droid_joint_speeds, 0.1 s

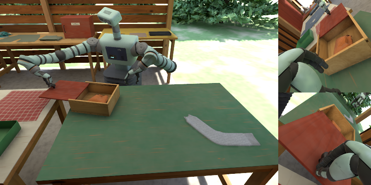R joints 79 53 -29 47 146 -130 -36, 622 -312 114, 1 2 -100, -10 100 2, 0, tips 13 37 104, 18 45 105, 4 40 105. L joints 57 69 -11 99 131 -100 5, 539 273 183, 4 -8 -100, -47 88 -9, 46, tips 13 -10 104, 18 -68 105, 3 -69 105. Torso joints 150. Base. Camera 1353 545 670, -81 -22 -55, -27 96 0

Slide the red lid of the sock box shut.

[-0.07, -0.09, -0.03, 0.43, -0.14, 0.27, 0.21, 0.99, 0.000, 0.000, 0.000, 0.000, 0.000, 0.000, 0.000, 0.000, 0.000, 0.00, 0.00, 0.00, 0.00, 0.00, 0.00, 0.00, 0.43, 0.000, 0.000, 0.000, 0.000, 0.000, 0.000, 0.000, 0.000, 0.000, 0.000, 0.000, 0.000, 0.00]
